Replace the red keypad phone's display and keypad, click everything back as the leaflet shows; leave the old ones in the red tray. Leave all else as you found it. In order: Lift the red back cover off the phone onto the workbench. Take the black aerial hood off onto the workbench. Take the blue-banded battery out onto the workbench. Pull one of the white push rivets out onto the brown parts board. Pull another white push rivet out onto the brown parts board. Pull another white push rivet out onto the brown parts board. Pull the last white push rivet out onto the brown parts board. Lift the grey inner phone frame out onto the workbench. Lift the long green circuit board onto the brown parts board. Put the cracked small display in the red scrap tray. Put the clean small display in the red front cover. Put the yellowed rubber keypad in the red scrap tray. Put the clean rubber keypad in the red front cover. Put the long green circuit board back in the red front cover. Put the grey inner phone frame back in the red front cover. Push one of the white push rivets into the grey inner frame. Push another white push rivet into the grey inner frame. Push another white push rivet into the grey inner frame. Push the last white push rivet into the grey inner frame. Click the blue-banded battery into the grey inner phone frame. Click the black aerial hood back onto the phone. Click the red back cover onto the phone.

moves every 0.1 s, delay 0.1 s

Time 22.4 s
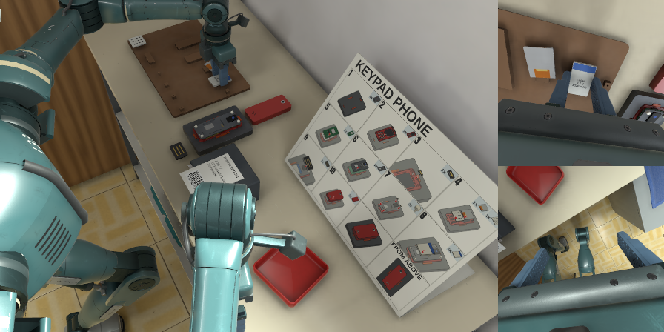C554 R494655312499600497522498402110e486636245 L487705476496600499547501411044e409649471

hold
L500498500
L500489499
L499479496500503500500
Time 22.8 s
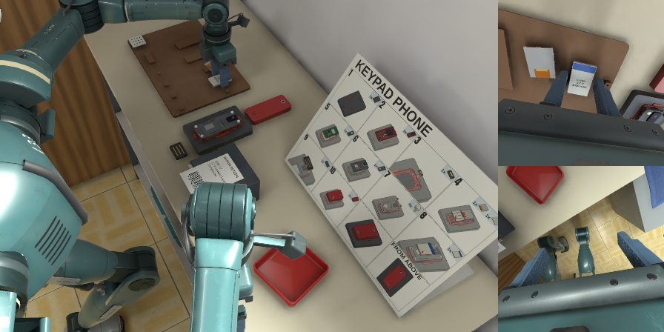C554 R494655312499600497522498402110e486636245 L487703476496600499547500412042e409649471

L496476488500513500500
L493479478500525500474
L491486468500536500500
L488494460500543500500
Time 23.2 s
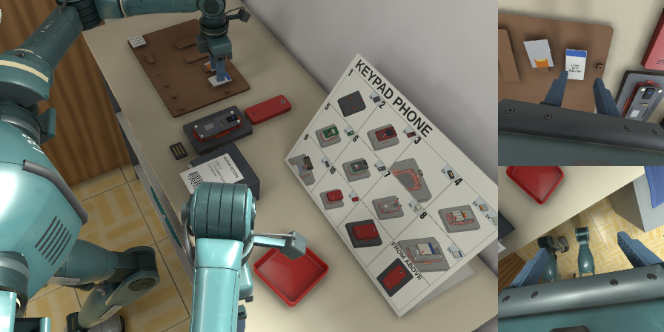C554 R494655312499600497522498402110e486636245 L485695468497600500523501403033e407647472

L487498456500546500500
L486499455500547500500
L487500455500547501500e501498500
L489501456500546501500e504497500
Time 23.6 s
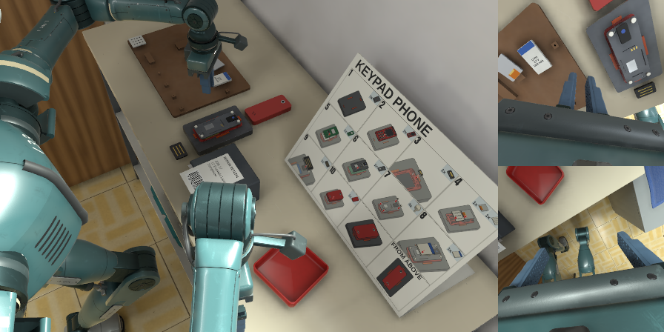C554 R494654312499600497522498402110e486636245 L478694445498600503448501415016e405647472

L489503458499543500500e506499499
L489506463499536500500e505504499
L493511474499522500500
L497515487500509501500
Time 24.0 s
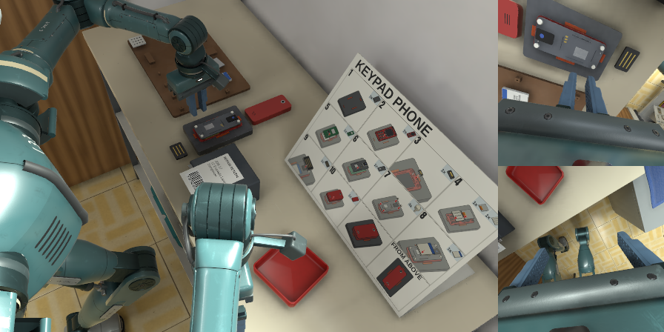C554 R494654312499600497522498402110e486636245 L472695430499600503414501450016e407648471

L499511495
L500504499
hold
hold
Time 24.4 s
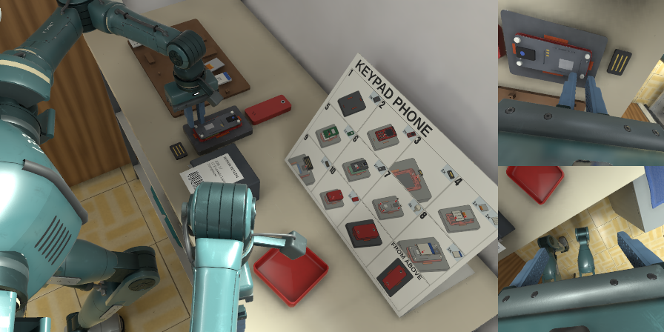C554 R494655312499600497522498402110e486636245 L472699428498600504412500453016e408648471

hold
L499503501
L498506501499500499500
L498507501
L498506501
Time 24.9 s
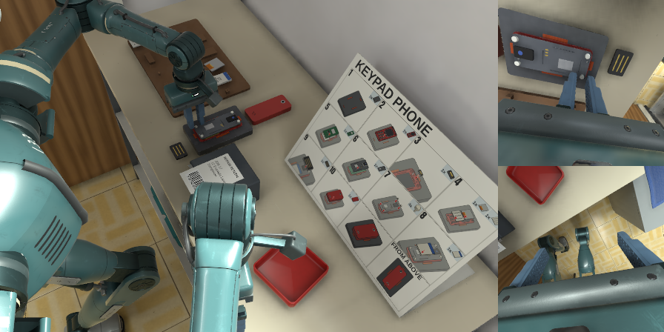C554 R494654312499600497522498402110e486636245 L471701428499600503412501453016e406649471

L499505500
L500503500
hold
hold
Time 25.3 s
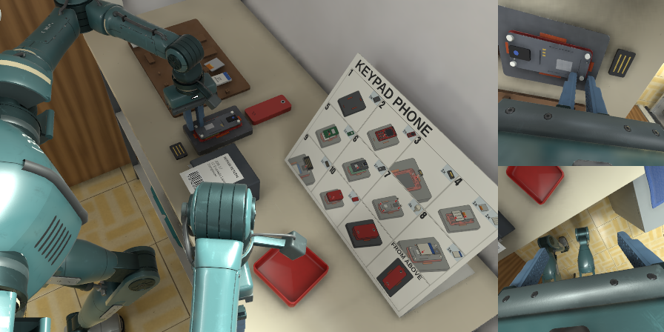C554 R494655312499600497522498402110e486636245 L471702429499600503412501453016e406649471

L500500500500500500484
hold
hold
hold
hold
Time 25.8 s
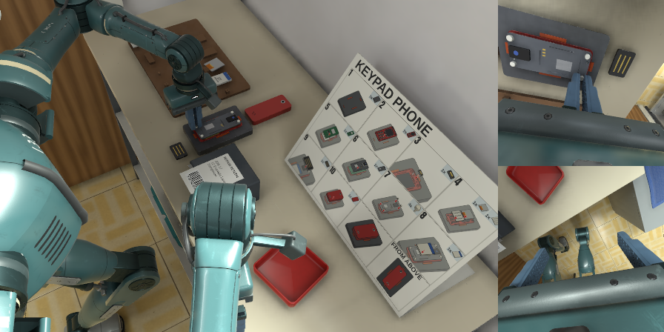C554 R494655312499600497522498402110e486636245 L471702428499600503412501453006e406649471

hold
L500499501
L500497501
L500494500
L500492500
L500491499
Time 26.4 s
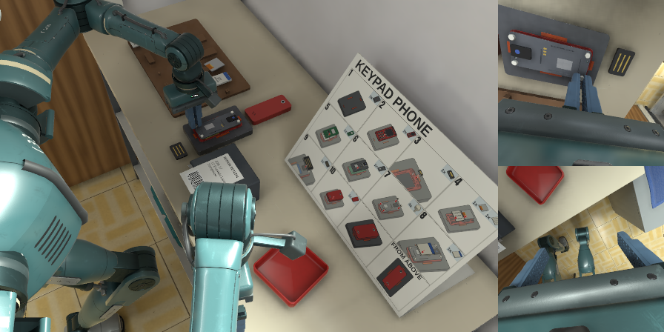C554 R494655312499600497522498402110e486636245 L471701429499600503412501453006e406649472

L500492499
L500495500
L500498500
hold
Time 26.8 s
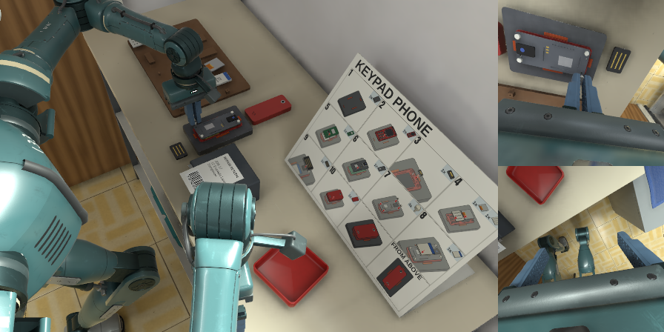C554 R494655312499600497522498402110e486636245 L471698429499600503412501453006e406648472

hold
L498493505
L494487512
L487489524
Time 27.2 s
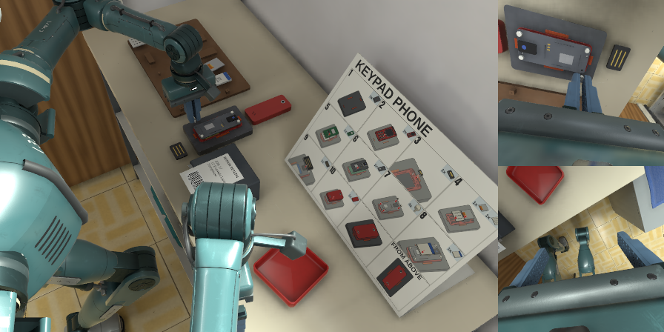C554 R494655312499600497522498402110e486636245 L470695431500600503412501453006e404647472

L480496535
L474500544
L471500549
L471499550
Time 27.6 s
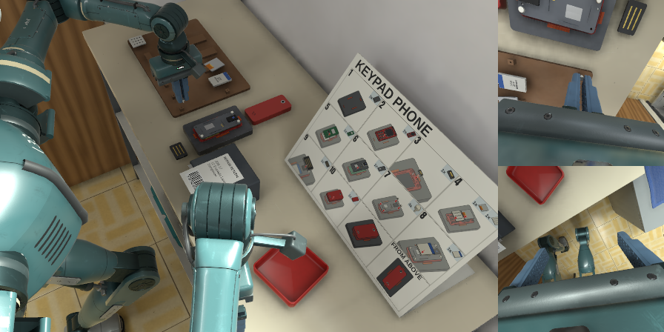C554 R494655312499600497522498402110e486636245 L458694451499600502412501453006e386643472

L472500548501500501500
L476504543
L480510536
L488515523
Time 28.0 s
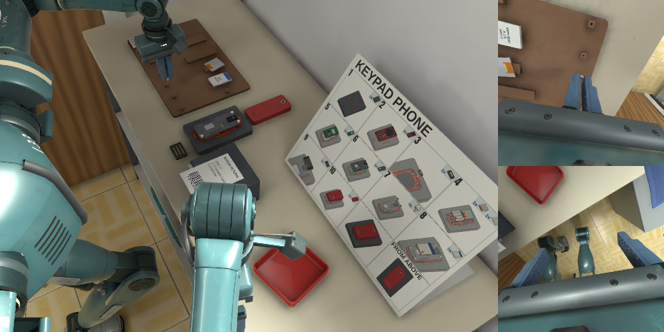C554 R494655312499600497522498402110e486636245 L449696467499600503412500453006e374639470

L495516510
L499511503
hold
hold
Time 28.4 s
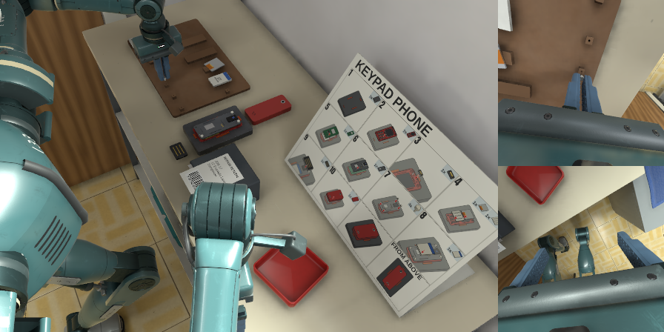C554 R494655312499600497522498402110e486636245 L447701470499600503412500453006e373639470

hold
L501503499
L501505499
L501506499
L501505500
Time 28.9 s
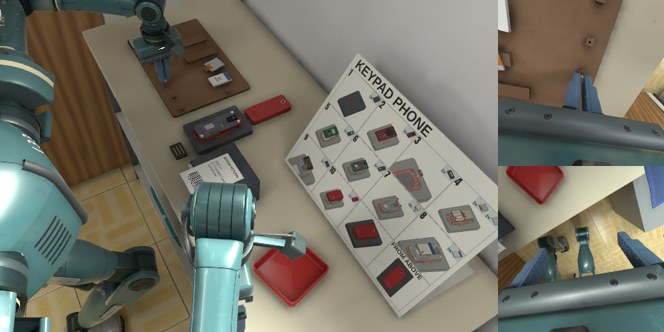C554 R494655312499600497522498402110e486636245 L448702469499600503412500453006e373639470

L500505500
L500504500
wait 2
L500505499
L500506499
hold
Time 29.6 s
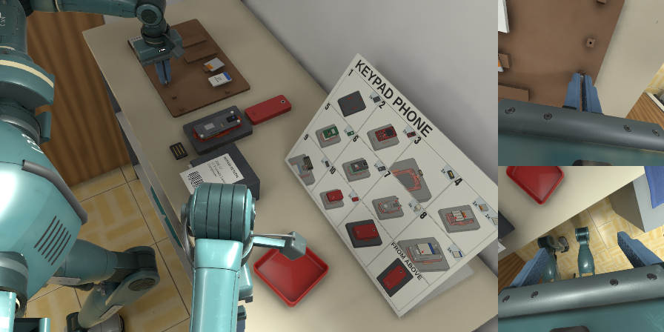C554 R494655312499600497522498402110e486636245 L448703469499600504412501453006e373639470

hold
L500503499
L500500499
L500499499
hold
L501502500
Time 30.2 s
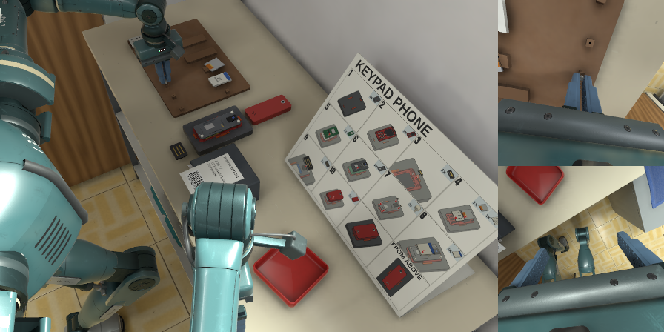C554 R494655312499600497522498402110e486636245 L448703469499600503412500453006e373639470

L501504500
L500503500
hold
hold
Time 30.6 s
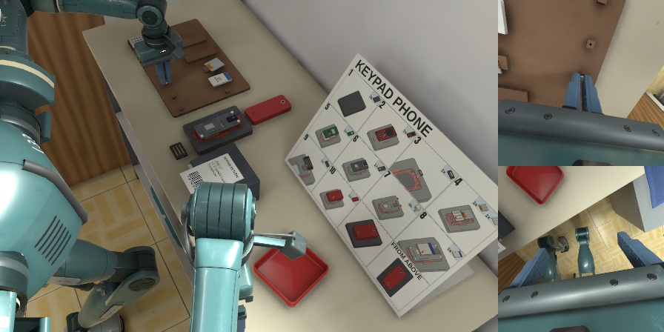C554 R494654312499600497522498402110e486636245 L448704469499600503412500453006e374639470

hold
L500503500
L500504499500500500515
L500503499500500500512
hold
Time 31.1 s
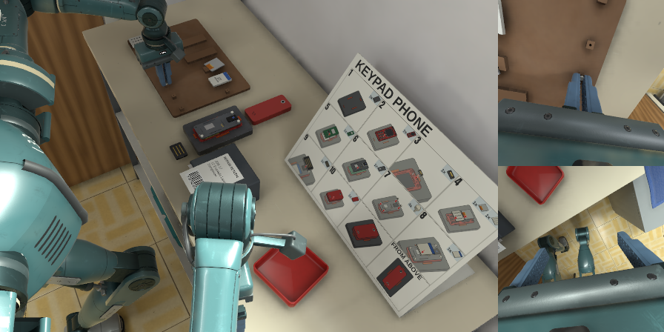C554 R494654312499600497522498402110e486636245 L448705469499600503412501453006e374639470

hold
hold
hold
hold
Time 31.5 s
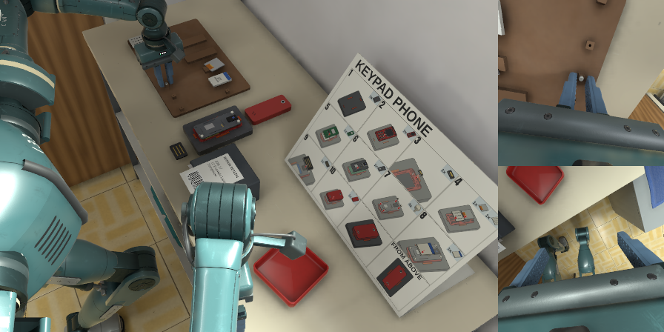C554 R494655312499600497522498402110e486636245 L448705469499600503412500453018e374639470

hold
L500499500
L500490500
L501481498
L504477491
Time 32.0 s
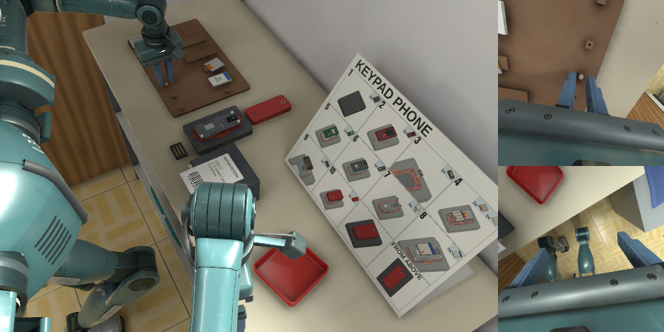C554 R494654312499600497522498402110e486636245 L448700468499600503412500453018e373639470

L509478483500500500503
L515484473
L520491464500500500495
L523496458
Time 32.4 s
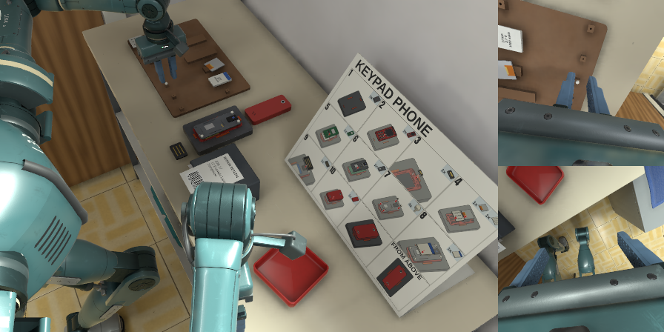C554 R494655312499600497522498402110e486636245 L454694458499600504412501453017e379641471

L524499455
L524500455e539509504
L524500455e541506502
L524500455e545506498
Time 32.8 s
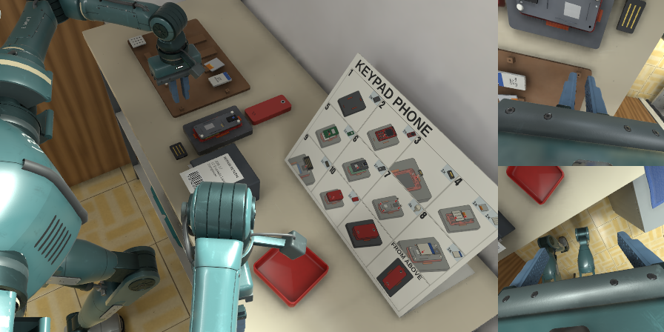C554 R494654312499600497522498402110e486636245 L464693438499600504412501453015e396645473

L525501455e547510495
L523503460e544510492
L519507468e535507492
L511512480e521505494
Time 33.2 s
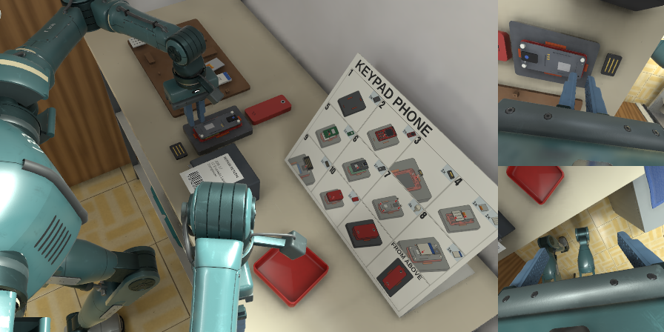C554 R494655312499600497522498402110e486636245 L474695421499600504412501453015e414648470

L505514491e507505498
L501509497e500505500
L500503500
hold
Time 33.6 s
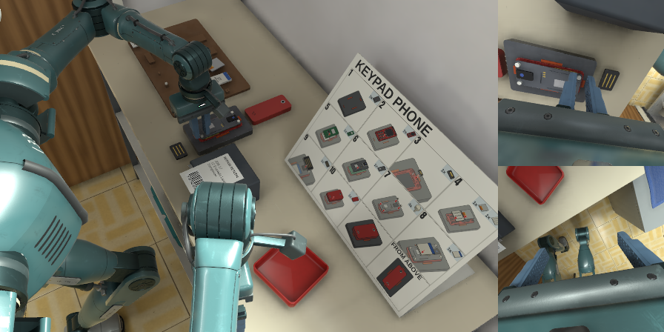C554 R494654312499600497522498402110e486636245 L475699419499600503412501453015e416650469

hold
L500500500
L500501500
L501503500
L501506501
L501508501
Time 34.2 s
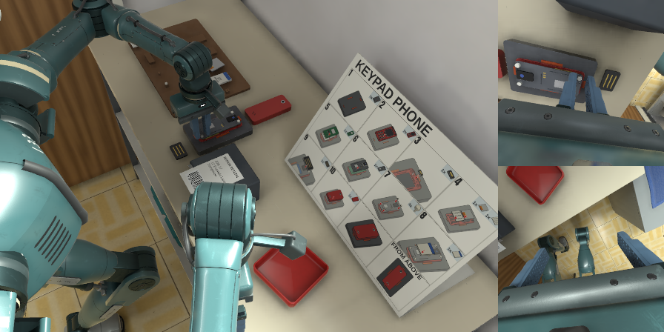C554 R494655312499600497522498402110e486636245 L476700419499600503412501453015e416650469

L501507501
L501505500
L501503500
hold
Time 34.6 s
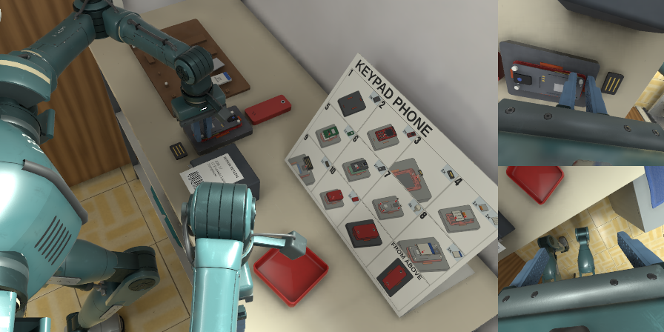C554 R494655312499600497522498402110e486636245 L476702419499600503412501453015e416651469

L500501500
L500500500500500500485
L500500500
hold
hold
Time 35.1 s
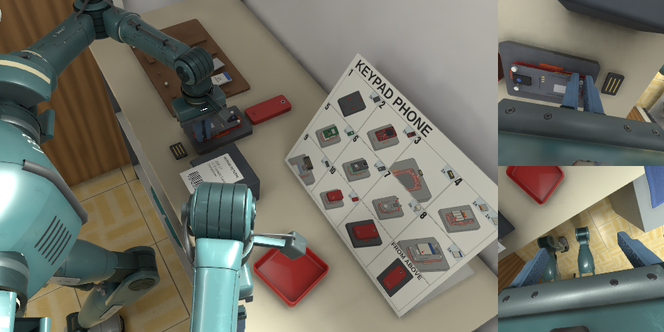C554 R494654312499600497522498402110e486636245 L476703419499600503412500453006e416651469

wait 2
L501499501
L501497501
L501494501
L500492500
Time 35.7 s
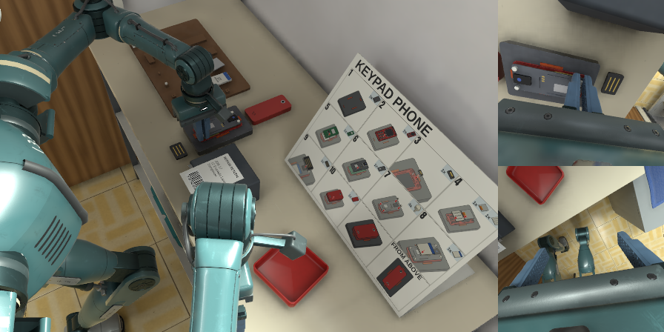C554 R494655312499600497522498402110e486636245 L476701419499600503412500453006e417651469

L500491500
L500491500
hold
L500498500
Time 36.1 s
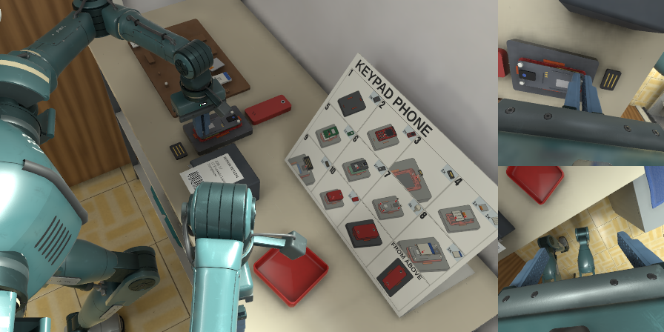C554 R494655312499600497522498402110e486636245 L476698420499600503412501453006e417650469

L500500500
hold
L500499501
L498494504
L495488509
L488489520
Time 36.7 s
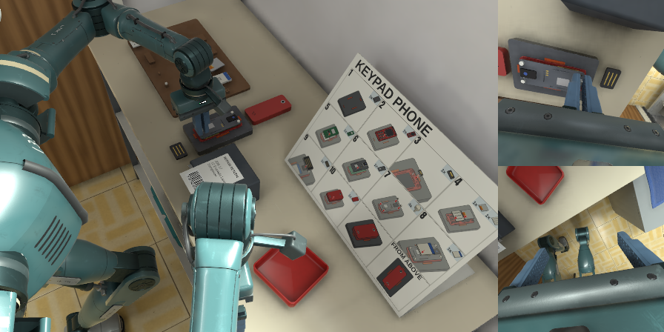C554 R494655312499600497522498402110e486636245 L475696421499600503412501453006e415649470

L481494532
L477498540
L475500545
L474501546
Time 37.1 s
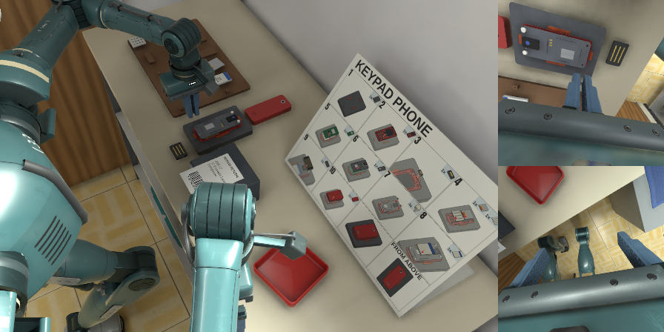C554 R494655312499600497522498402110e486636245 L467694435499600503412501453006e398646473

L473502545
L476506539
L481511532
L490515520
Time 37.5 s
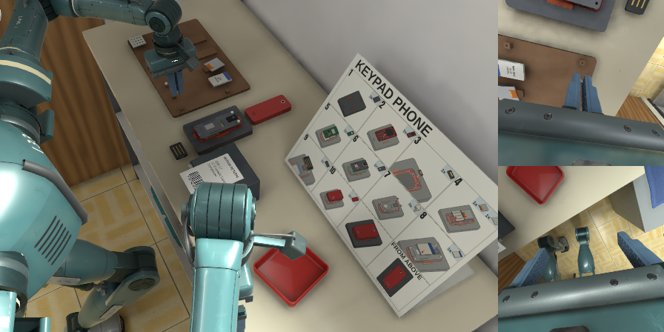C554 R494654312499600497522498402110e486636245 L457696453499600503412501453006e382642472

L496516509
L499511502
L499504500500500500500
L500500500
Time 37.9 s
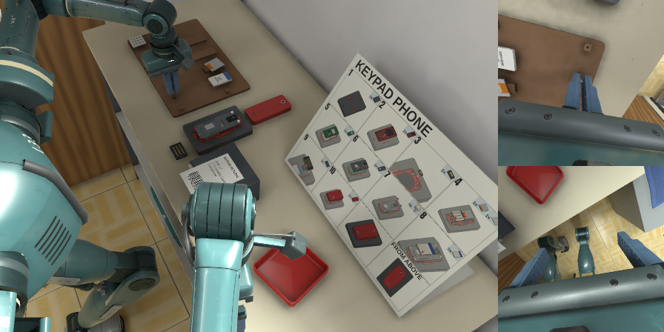C554 R494655312499600497522498402110e486636245 L455701457499600503412500453006e380641471

hold
hold
L501502500
L501504500
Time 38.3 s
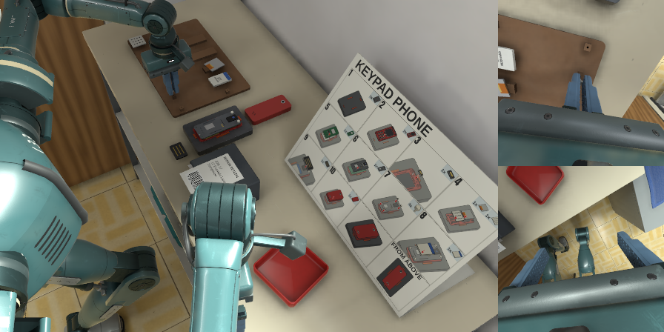C554 R494655312499600497522498402110e486636245 L455701457499600503412501453006e380641471

L500505500
L500505500
L500505500
hold
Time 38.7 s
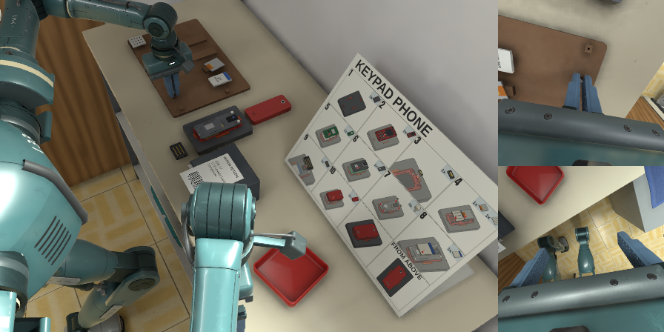C554 R494654312499600497522498402110e486636245 L455703457499600503412501453006e381642471

L500502500
hold
hold
L500503500
L500504499500500500515
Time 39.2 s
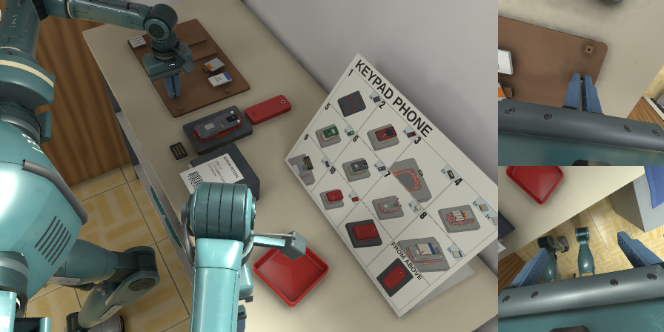C554 R494655312499600497522498402110e486636245 L455704457499600503412500453006e381642472

L500503500500500500512
L500501500
hold
L500498500
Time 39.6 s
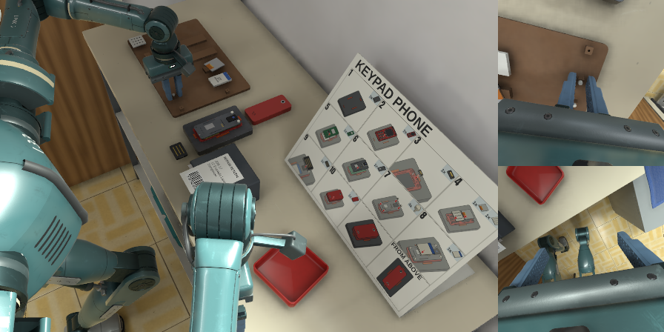C554 R494655312499600497522498402110e486636245 L455705457499600503412500453018e381642472

L500489500
L502479499
L511476495
L523479489500500500503
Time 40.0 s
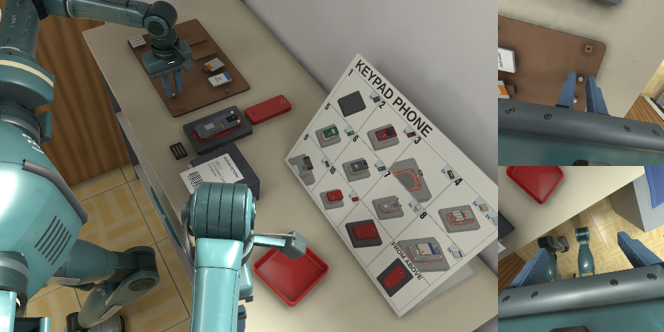C554 R494654312499600497522498402110e486636245 L456699456499600503412501453018e382642472

L536487484
L545494481500500500497e550510502
L550499478e557508497
L550501477
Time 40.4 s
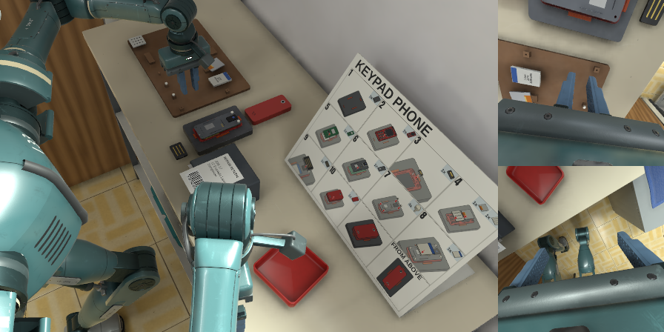C554 R494655312499600497522497402110e486636245 L472694449499600503412500453015e403646472

L546503479
L540505483
L526510489
L512513494
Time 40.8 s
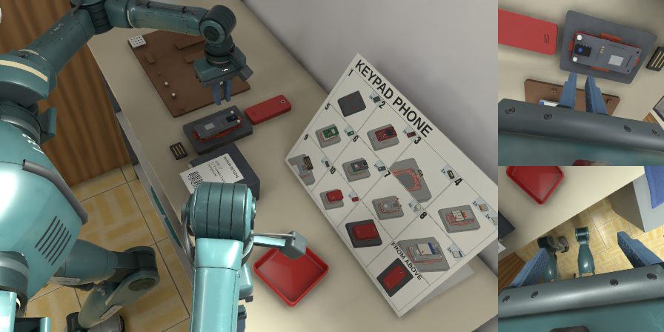C554 R494655312499600497522498402110e486636245 L491697440499600503412500453015e420649468

L504510498
hold
hold
hold
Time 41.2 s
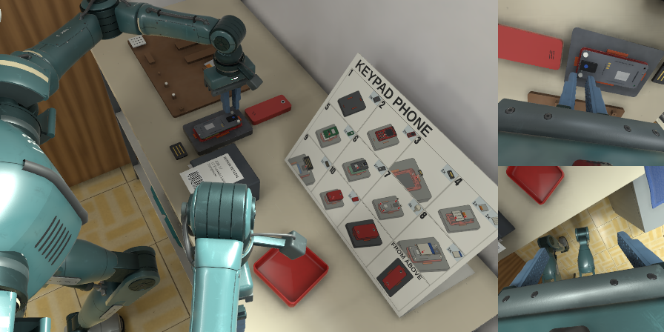C554 R494655312499600497522498402110e486636245 L492699440499600503412501453015e421650468

hold
L500503501
L501506502
L501508501
L501507500
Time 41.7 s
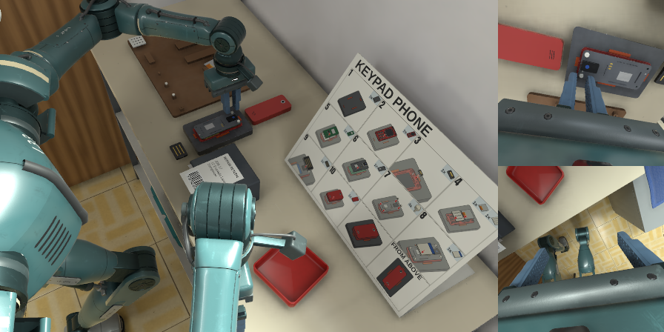C554 R494655312499600497522498402110e486636245 L493702440499600503412501453015e421651467

L500505500
L500503500
L500502500
hold
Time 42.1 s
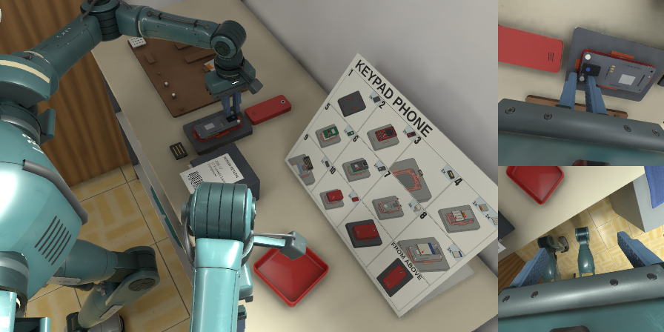C554 R494655312499600497522498402110e486636245 L493703440499600503412501453015e421651467

L500500500500500500485
hold
hold
hold
hold
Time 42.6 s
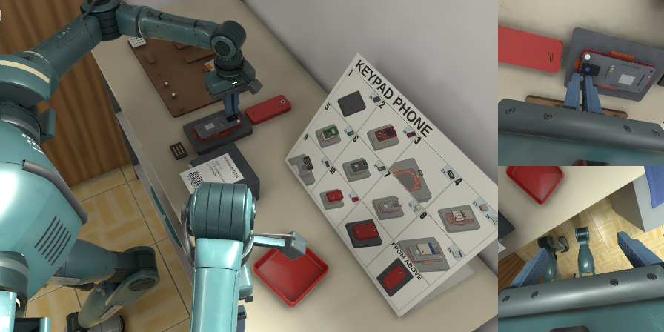C554 R494655312499600497522498402110e486636245 L492703440499600503412501453006e421651467

hold
L501499500
L501497500
L501494501
L500491501
L500491500
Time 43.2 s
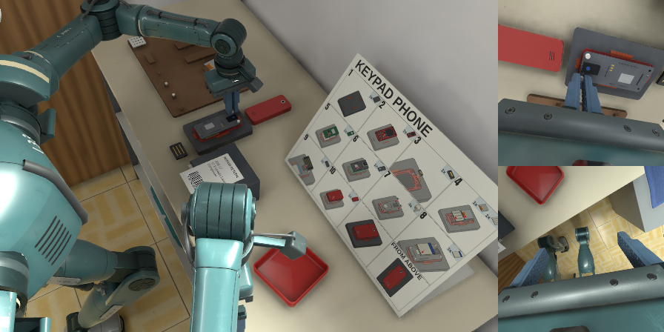C554 R494655312499600497522498402110e486636245 L493700441499600503412501453006e421651467

L500491500
hold
L500498500
hold
